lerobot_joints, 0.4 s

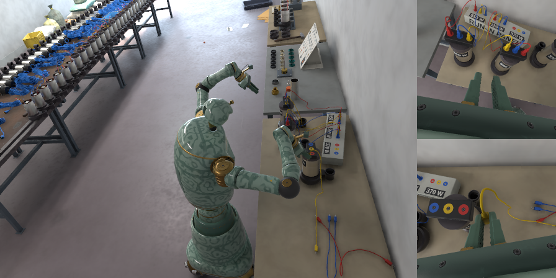R joints 106 48 -76 125 105 -119 118, 534 -199 269, 61 -7 -79, -10 -99 1, 12. L joints 133 83 -79 121 133 -103 55, 455 346 388, 60 -22 -77, -34 -94 1, 20. Torso joints 246. Base. Camera -45 -1356 1428, 7 79 -61, 96 -21 -17
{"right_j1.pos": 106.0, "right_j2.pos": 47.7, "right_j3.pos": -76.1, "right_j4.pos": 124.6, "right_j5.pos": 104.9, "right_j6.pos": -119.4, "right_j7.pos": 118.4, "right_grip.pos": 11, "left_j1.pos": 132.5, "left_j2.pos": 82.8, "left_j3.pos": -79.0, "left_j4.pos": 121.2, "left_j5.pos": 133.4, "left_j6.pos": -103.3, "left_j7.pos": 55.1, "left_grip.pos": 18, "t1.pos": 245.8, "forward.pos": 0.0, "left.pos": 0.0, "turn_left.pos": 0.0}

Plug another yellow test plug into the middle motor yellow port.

{"right_j1.pos": 108.1, "right_j2.pos": 30.0, "right_j3.pos": -84.3, "right_j4.pos": 118.0, "right_j5.pos": 88.3, "right_j6.pos": -125.5, "right_j7.pos": 135.4, "right_grip.pos": 0, "left_j1.pos": 132.5, "left_j2.pos": 82.7, "left_j3.pos": -79.0, "left_j4.pos": 121.2, "left_j5.pos": 133.4, "left_j6.pos": -103.3, "left_j7.pos": 55.2, "left_grip.pos": 18, "t1.pos": 245.7, "forward.pos": 0.0, "left.pos": 0.1, "turn_left.pos": 0.0}
